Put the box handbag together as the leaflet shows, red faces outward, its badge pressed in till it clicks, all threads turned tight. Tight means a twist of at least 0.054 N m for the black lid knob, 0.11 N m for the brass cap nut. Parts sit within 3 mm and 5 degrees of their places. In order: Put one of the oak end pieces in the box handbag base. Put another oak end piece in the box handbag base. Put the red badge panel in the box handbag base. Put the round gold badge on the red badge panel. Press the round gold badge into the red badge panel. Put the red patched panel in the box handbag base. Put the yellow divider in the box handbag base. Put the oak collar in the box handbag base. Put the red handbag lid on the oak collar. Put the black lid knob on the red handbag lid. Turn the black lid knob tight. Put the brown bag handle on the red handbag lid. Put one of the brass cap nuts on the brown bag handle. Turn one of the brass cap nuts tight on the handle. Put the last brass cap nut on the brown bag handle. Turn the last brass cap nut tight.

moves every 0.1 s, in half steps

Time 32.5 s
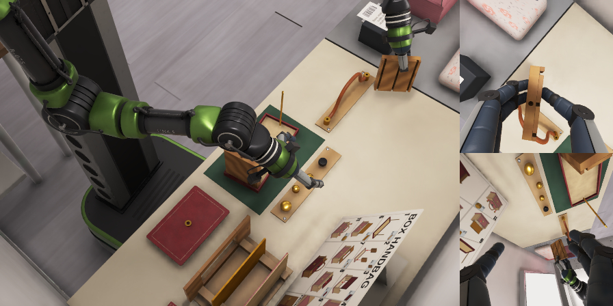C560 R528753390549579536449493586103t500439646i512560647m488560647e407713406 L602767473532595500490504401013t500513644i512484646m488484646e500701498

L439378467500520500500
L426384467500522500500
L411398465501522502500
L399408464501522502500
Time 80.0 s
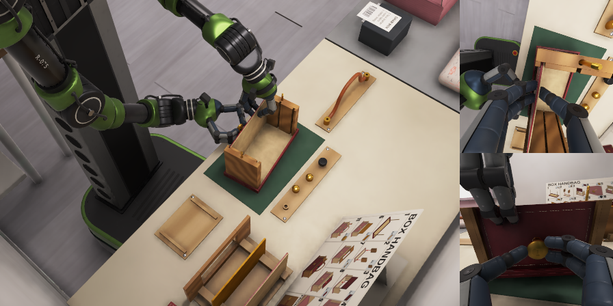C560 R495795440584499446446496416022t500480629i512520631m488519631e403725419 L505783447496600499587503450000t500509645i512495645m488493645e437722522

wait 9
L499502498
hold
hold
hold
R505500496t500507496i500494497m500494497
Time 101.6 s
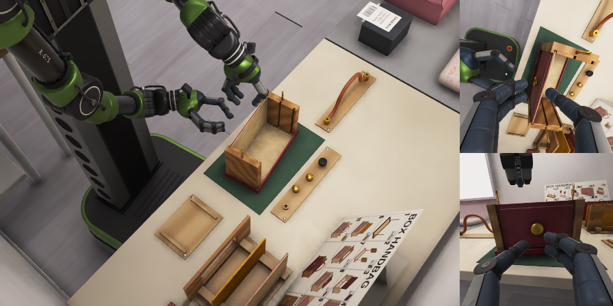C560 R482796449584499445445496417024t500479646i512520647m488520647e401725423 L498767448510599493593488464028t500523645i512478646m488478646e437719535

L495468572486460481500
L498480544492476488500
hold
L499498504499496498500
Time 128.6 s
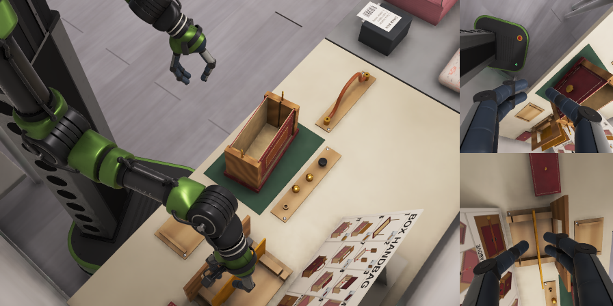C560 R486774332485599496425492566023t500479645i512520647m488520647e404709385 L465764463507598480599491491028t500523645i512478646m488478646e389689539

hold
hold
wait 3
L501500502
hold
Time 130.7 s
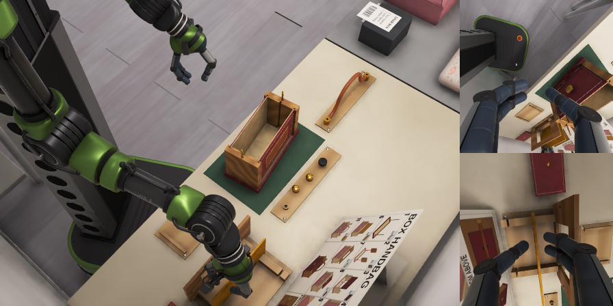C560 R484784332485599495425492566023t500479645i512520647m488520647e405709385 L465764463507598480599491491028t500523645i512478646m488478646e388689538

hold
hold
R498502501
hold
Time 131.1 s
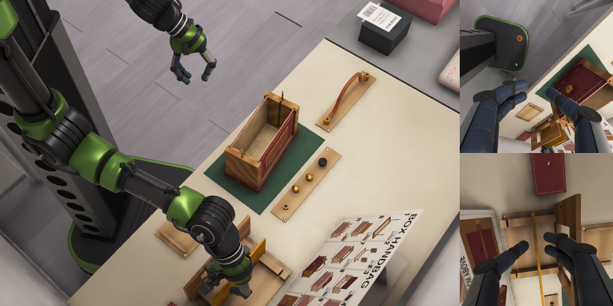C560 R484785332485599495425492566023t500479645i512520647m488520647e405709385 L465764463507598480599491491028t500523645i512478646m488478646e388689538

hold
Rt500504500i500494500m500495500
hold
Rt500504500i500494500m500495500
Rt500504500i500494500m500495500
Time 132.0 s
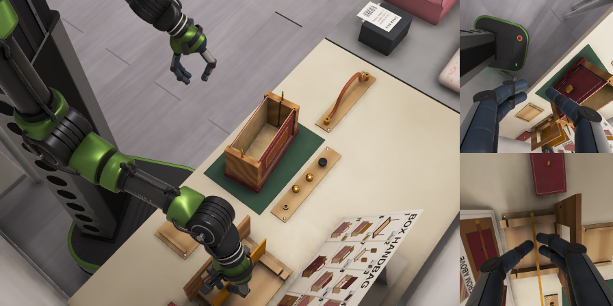C560 R484785332485599495425492566004t500488645i512508647m488510647e405709385 L465764463507598480599491491028t500523645i512478646m488478646e388689538

Rt500504500m500495500
Rt500504498i500496498m500496498
Rt500514493i500488494m500490495
Rt500523486i500482489m500483490
Rt500524485i500480489m500482490
Rt500524486i500480489m500482490
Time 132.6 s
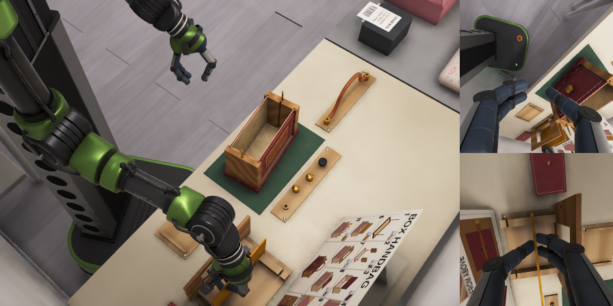C560 R484785332485599495425492566000t500491644i512506646m488506646e405709385 L465764463507598480599491491028t500523645i512478646m488478646e388689538

Rt500523487
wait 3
R500486500
R500472500
R498462501
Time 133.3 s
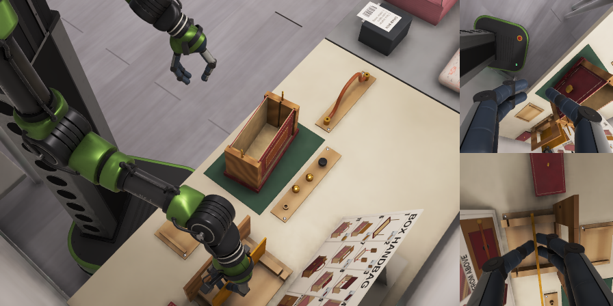C560 R484783332485599495425492566000t500491644i512506646m488506646e405709385 L465764463507598480599491491028t500523645i512478646m488478646e388689538

R498458501
R499456502
R500450508500498500500
R504438528498496494500
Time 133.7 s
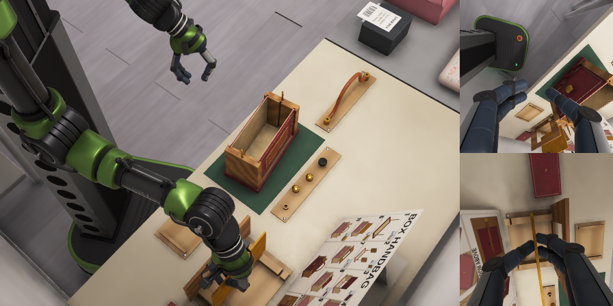C560 R484775332485599495425492565000t500491644i512506646m488506646e403709386 L465764463507598480599491491028t500523645i512478646m488478646e388689538

R506424552497496490500
R510414574498494486500
R512408588498494484500
R514408596500492484500
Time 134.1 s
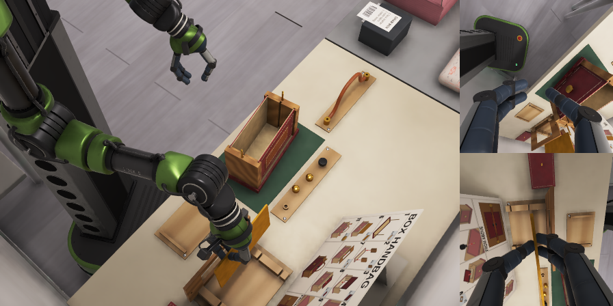C560 R486762344493599493422499563000t500491644i512506646m488506646e397709389 L465764463507598480599491491028t500523645i512478646m488478646e388689538

R516410601500492484500
R517416605502490485500i500479488
R518424609504490486500
R519432613507490488500
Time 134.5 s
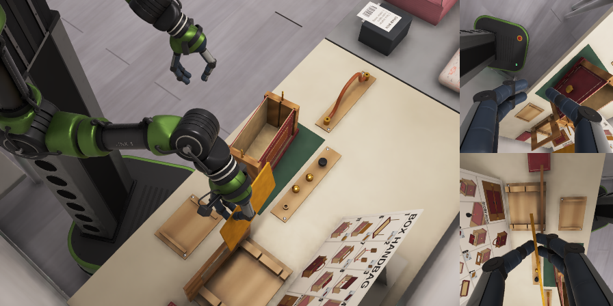C560 R489748361502600493419506559000t500491644i512506646m488506646e391708389 L465764463507598480599491491028t500523645i512478646m488478646e388689538

R521440619508490492500
R522450623509490493500
R523462627510492497500
R526476630511492501500
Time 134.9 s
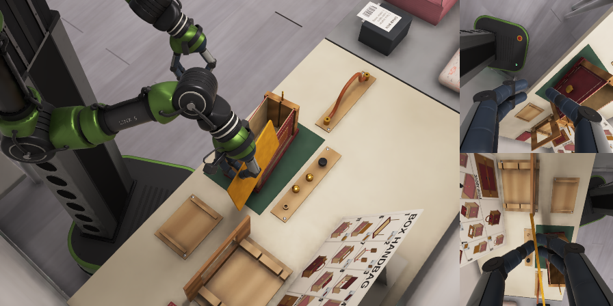C560 R493740382506600497417507555000t500491644i512506646m488506646e392709387 L465764463507598480599491491028t500523645i512478646m488478646e388689538

R526488632509494504500
R526504632507496509500
R526518630504498513500
R525530626500500516500
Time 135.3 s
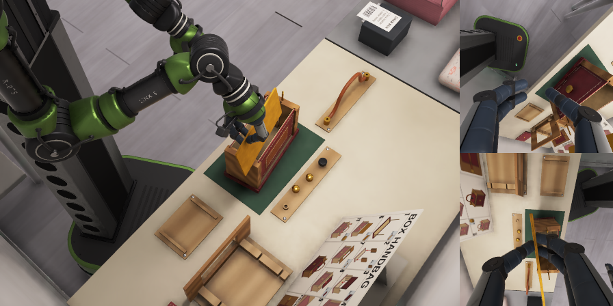C560 R498741403501600500415501553000t500491644i512506646m488506646e401709388 L465764463507598480599491491028t500523645i512478646m488478646e388689538

R525538618499502519500
R520538600497502519500
R516534581499502517500
R508522550499502511500
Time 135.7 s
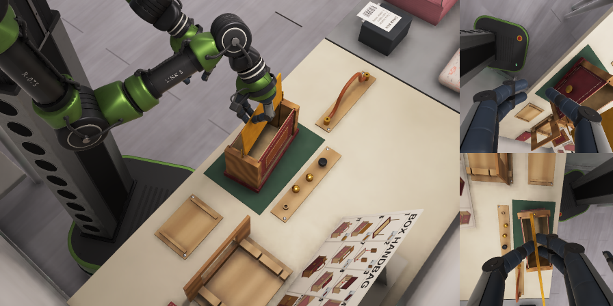C560 R501747418491600498416494554000t500491644i512506646m488506646e414708393 L465764464507598480599491491028t500523645i512478646m488478646e388689538

R503510524
hold
hold
hold
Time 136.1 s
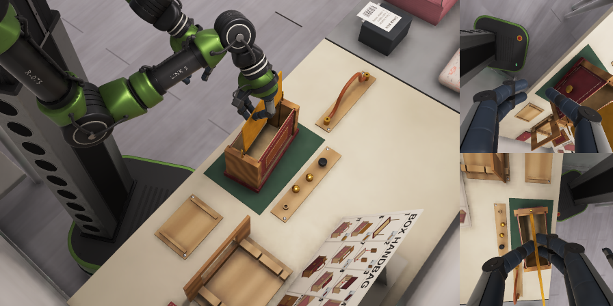C560 R501748421489599498417492554000t500491644i512506646m488506646e416707395 L465764464507598480599491491028t500523645i512478646m488478646e388689538

hold
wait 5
Rt500522488i500478488
R498500499
R499504498503502503500
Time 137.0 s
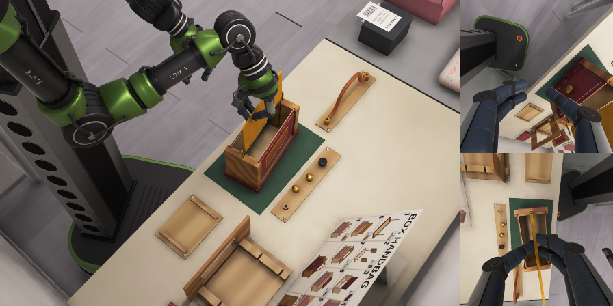C560 R501748421489599498416492554000t500491644i512505646m488506646e416707395 L465764464507598480599491491028t500523645i512478646m488478646e388689538

R499508496505504505500
R499508496507504504500
hold
hold
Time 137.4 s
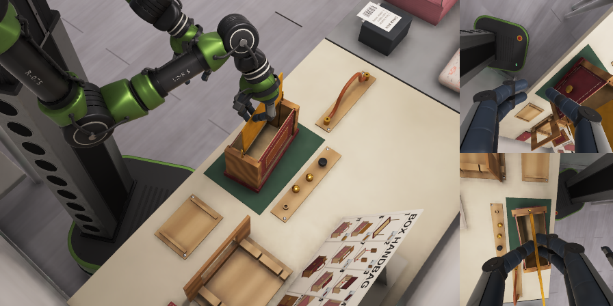C560 R501750421487599502418488556000t500491644i512505646m488506646e417707395 L465764464507598480599491491028t500523645i512478646m488478646e388689538

hold
L498498499
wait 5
R498502501
R498506501499502498500
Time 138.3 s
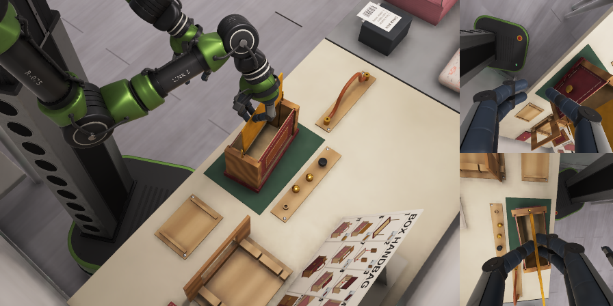C560 R501750421487599502418488556000t500491644i512505646m488506646e416707395 L465764463507598480599491491028t500523645i512478646m488478646e388689538

R498508501
R498508499
R498510499
R498510499
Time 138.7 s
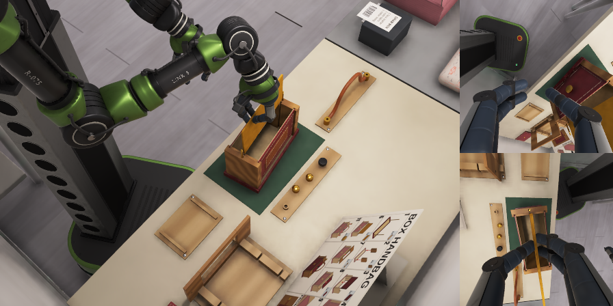C560 R501752421487599501418489556000t500491644i512505646m488506646e416707395 L465764464507598480599491491028t500523645i512478646m488478646e388689538

R498510499
R498508499
R498508499
R497508497500500500500
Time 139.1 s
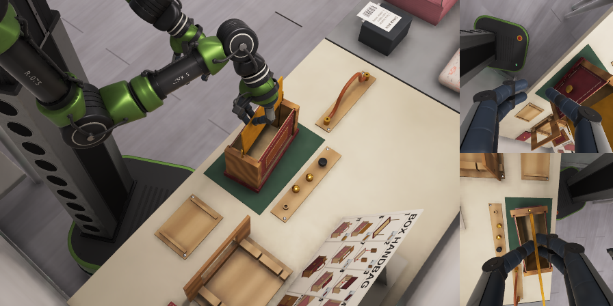C560 R501753421487599501418489556000t500491644i512505646m488506646e416707395 L465764463507598480599491491028t500523645i512478646m488478646e388689538

R498506499499500502500
R499504498497500503500
R501502502495500504500
R501504504493500504500
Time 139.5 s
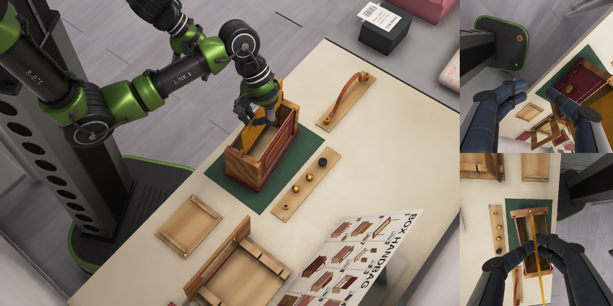C560 R501754421486599499418489557000t500491644i512505646m488506646e417707395 L465764463507598480599491491028t500523645i512478646m488478646e388689538

R502504506493500504500
R502504506
R501506504
R501508502498500501500
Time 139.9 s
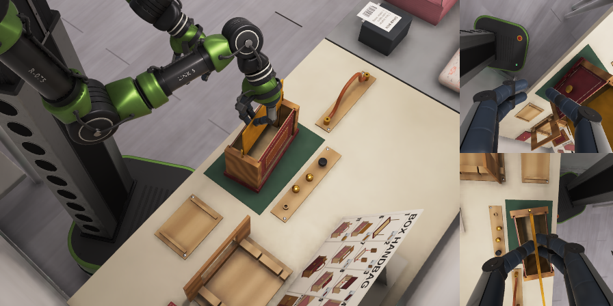C560 R502755422484599497419489557000t500491644i512505646m488506646e419707396 L465764464507598480599491491028t500523645i512478646m488478646e388689538

hold
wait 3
Rt500521489i500477487
hold
hold
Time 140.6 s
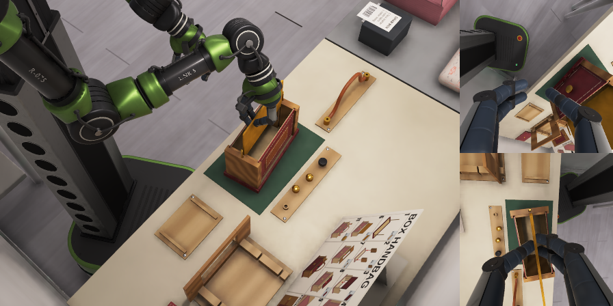C560 R502756422484599496419489557000t500491644i512505646m488506646e419707397 L465764464507598480599491491028t500523645i512478646m488478646e388689538

R498518499
R498538499
R498558499
R498568499502500499500
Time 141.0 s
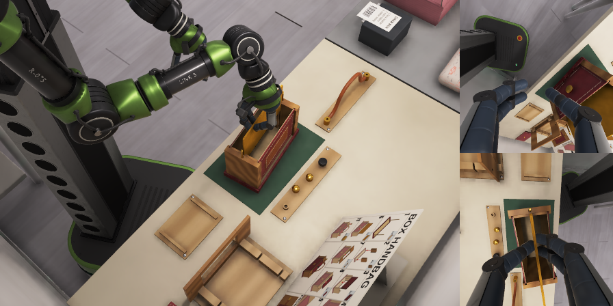C560 R502762422484599496419489557000t500491644i512505646m488506646e419707397 L465764464507598480599491491028t500523645i512478646m488478646e388689538

R498572499
R498572499
R498572499
R498570499
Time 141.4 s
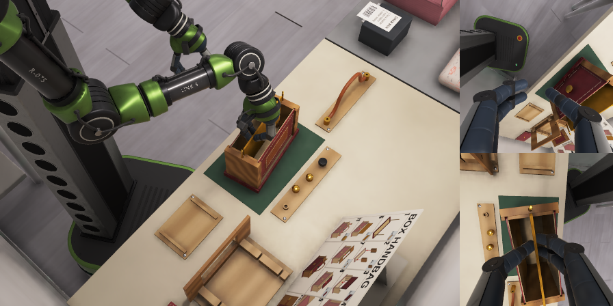C560 R502773422484599497419488557000t500491644i512505646m488506646e419707397 L465764464507598480599491491028t500523645i512478646m488478646e388689538

R498560499
R498546499
R498532499
R498520499
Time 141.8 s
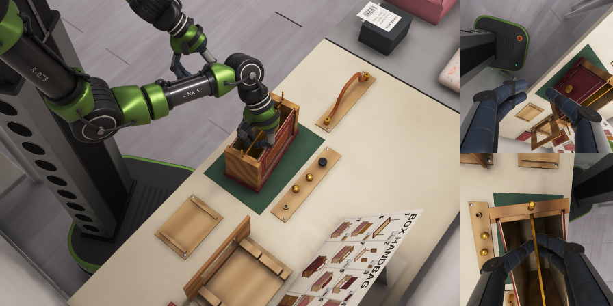C560 R502782422484599497419488557000t500491644i512505646m488506646e420706397 L465764464507598480599491491028t500523645i512478646m488478646e388689538

hold
hold
R498502499
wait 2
Rt500517492i500482490m500486493
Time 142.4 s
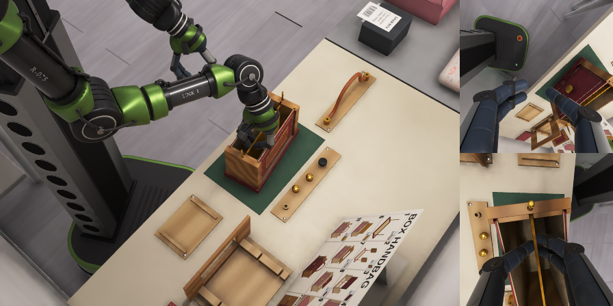C560 R502783422484599497419489557000t500491644i512505646m488506646e420706397 L465764464507598480599491491028t500523645i512478646m488478646e388689538

Rt500506498i500494497m500495498
Rt500499500i500501500m500501500
Rt500498500i500502500m500502500
Rt500497500i500503500m500503500
Rt500497500
Ri500502500m500502500
Rt500498500
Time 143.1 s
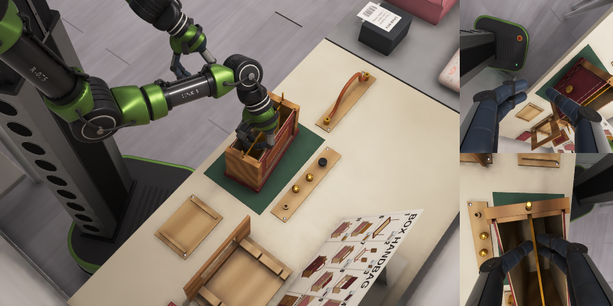C560 R501783422485599496419489557004t500488644i512509646m488510646e420706397 L465764464507598480599491491028t500523645i512478646m488478646e388689538

Rt500498500
Rt500498500
Rt500498500
R499500498t500498500
R501496498t500498500
R504482499
R506466498t500498500m500501500
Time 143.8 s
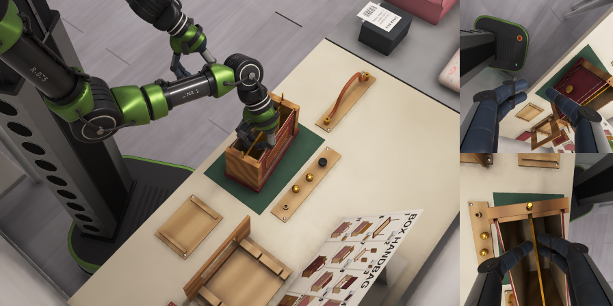C560 R502782422484599497419489557007t500486644i512510646m488510646e420706397 L465764464507598480599491491028t500523645i512478646m488478646e388689538

R506454500
R506452500t500501501i500503500m500503500
R504464501t500501501i500504500
R502478499
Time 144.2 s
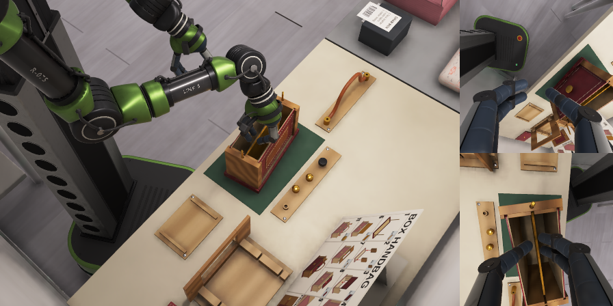C560 R503775422484599497419489557010t500486645i512512646m488513646e420706397 L465764463507598480599491491028t500523645i512478646m488478646e388689538

Rt500500501
Rt500499501
hold
hold
R498492499507510490500t500491500i500509501m500509501 L507506502498492499500
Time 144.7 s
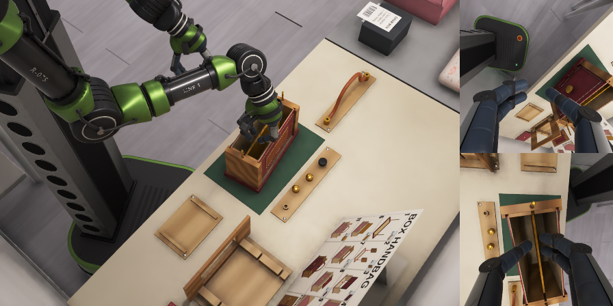C560 R503774422484599497419489557012t500485646i512514646m488514646e420706397 L465764464507598480599491492028t500523645i512478646m488478646e388689538

R495482497514522477500t500487500i500514501m500514501 L519512507495484497500
R495472495523538463500i500512500m500512500 L535522513493474496500
R492466494528548453500 L544528517490466494500
R491464490532554445500 L544528517490466494500
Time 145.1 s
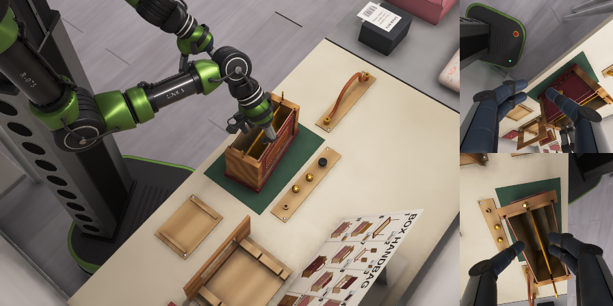C560 R503770422506599511431496572037t500472646i512527647m488526647e412708393 L471768466512597477599489507028t500523645i512478646m488478646e385690533

R490464488536556444500 L538522516493472496500
R490464486540558443500 L525514509495482497500
R489466484543558444500
R486472479543558446500
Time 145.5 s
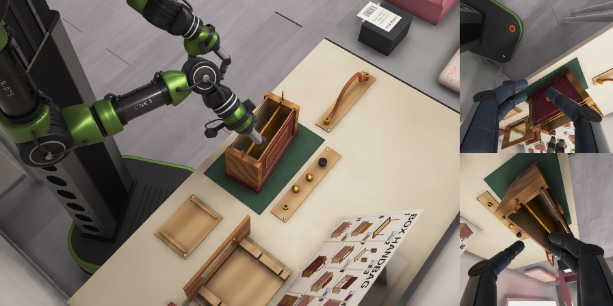C560 R503764420542588524457496590038t500472646i512527646m488527646e396709385 L475770467516596476598488517028t500523645i512478646m488478646e384692527

R484476473546558448500
R481482468548558449500
R477486463550556449500
R474494458553556450500
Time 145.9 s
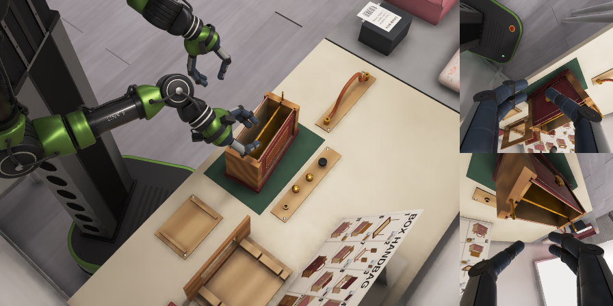C560 R500761415572564526484479596038t500472646i512527646m488527646e384707379 L475771467516596476598488517028t500523645i512478646m488478646e384692527

R470500450554554450500
R465508443555554451500
R462514438557554453500
R458522431558552455500
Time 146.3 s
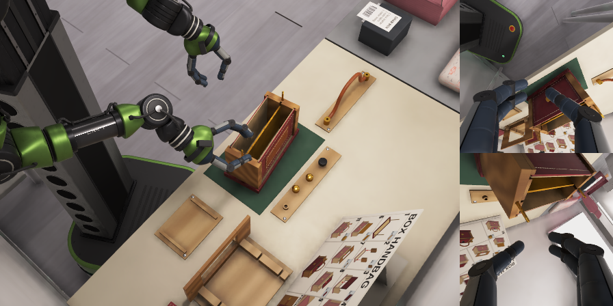C560 R495762406592535516503451587038t500472646i512527646m488527646e375704373 L475770467516596476598488517028t500523645i512478646m488478646e384692527

R454530424560552456500
R452538416561552458500
R448546411561554458500
R445552407562556460500
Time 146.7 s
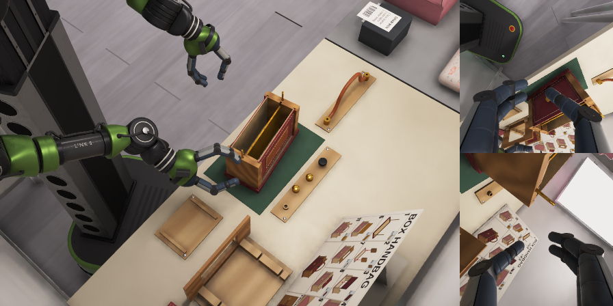C560 R488767392599509495511423563038t500472646i512527646m488527646e371703371 L475770467516596476598488517028t500523645i512478646m488478646e384692527

R442558402562556462500
R441562400560558462500
R440566396559560465500
R440568398555560466500
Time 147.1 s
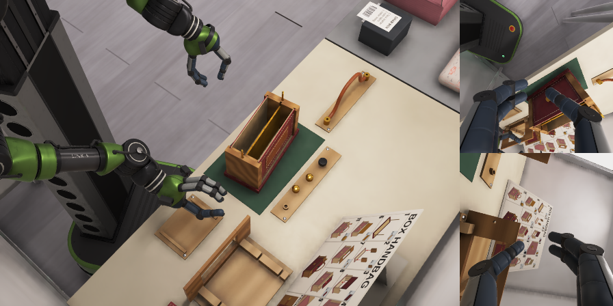C560 R478777375593496464508405531038t500472646i512527646m488527646e371703373 L475770467516596476598488517028t500523645i512478646m488478646e384692527

R443568402552558469500
R452560416544552473500
R462548432536542480500
R476530457523528487500
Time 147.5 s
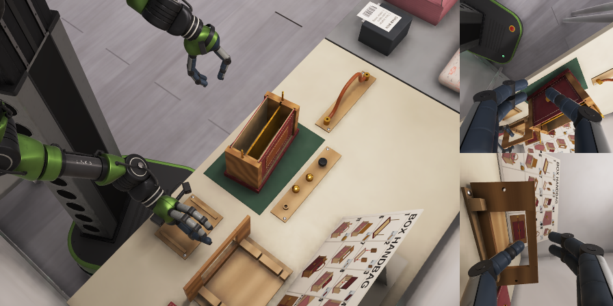C560 R470787361579495438498400506038t500472646i512527646m488527646e375705378 L475770467516596476598488517028t500523645i512478646m488478646e384692527

R487516477
hold
R498502499502502499500
hold
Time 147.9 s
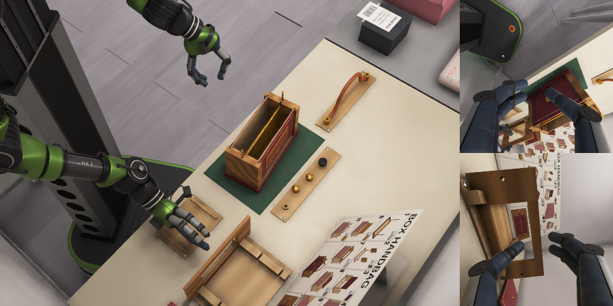C560 R469788359576496435497400503038t500472646i512527646m488527646e375705380 L475770467516596476598488517028t500523645i512478646m488478646e384692527

hold
hold
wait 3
R510498491
R520498484
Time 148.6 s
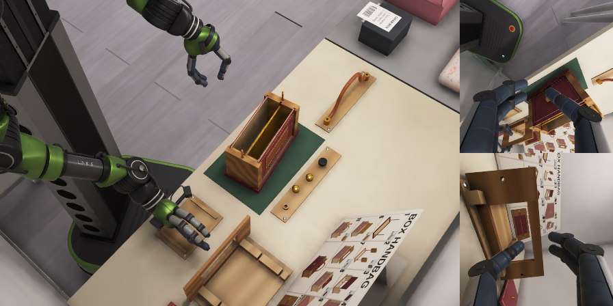C560 R470788358576496435497400503038t500472646i512527646m488527646e375705380 L475770467516596476598488517028t500523645i512478646m488478646e384692527

R528498480
R528498480
R523498479
R523498479
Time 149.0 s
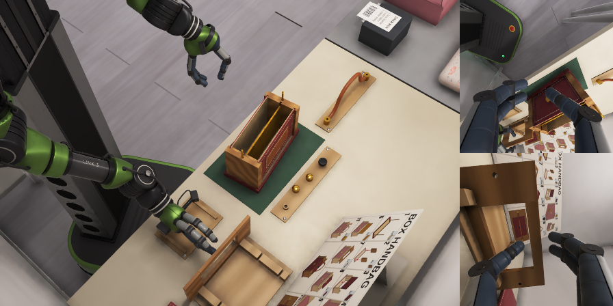C560 R474787355576496435497400503038t500472646i512527646m488527646e377706384 L475770467516596476598488517028t500523645i512478646m488478646e384692527

R521498480
R520498482
R513498488
R509500493
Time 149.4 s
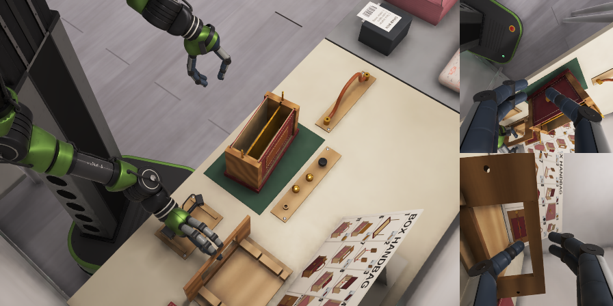C560 R477787352576496435497400503038t500472646i512527646m488527646e379706386 L475770467516596476598488517028t500523645i512478646m488478646e384692527

R503500497
hold
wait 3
R501500502
hold
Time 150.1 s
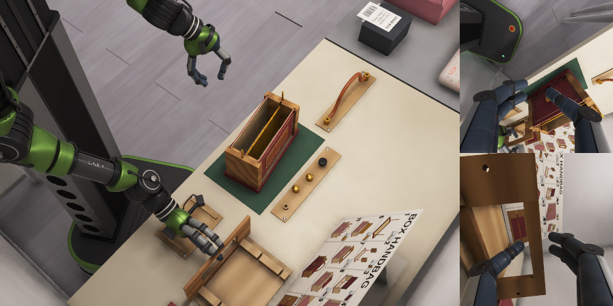C560 R478787352576496435497400503038t500472646i512527646m488527646e379706386 L475770467516596476598488517028t500523645i512478646m488478646e384692527

R502500501
hold
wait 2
Rt500505500i500496500m500496500
Rt500506500i500495500m500495500
